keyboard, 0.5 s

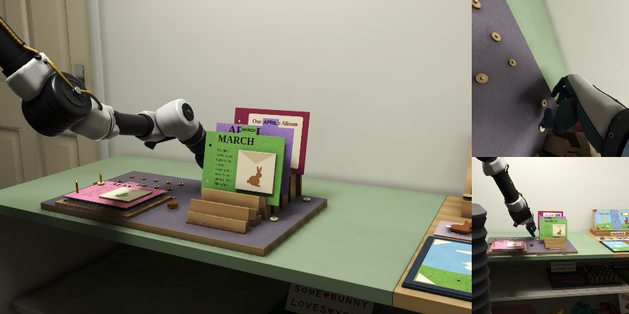R -42 363 1281, 42 90 -13, 30 0 95, 16, tips 17 25 107, 17 68 108, 6 43 74, -10 40 66, -21 39 59. Base. Camera 400, 0 23 97, 100 1 0

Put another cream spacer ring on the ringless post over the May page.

> d3 f17 e1
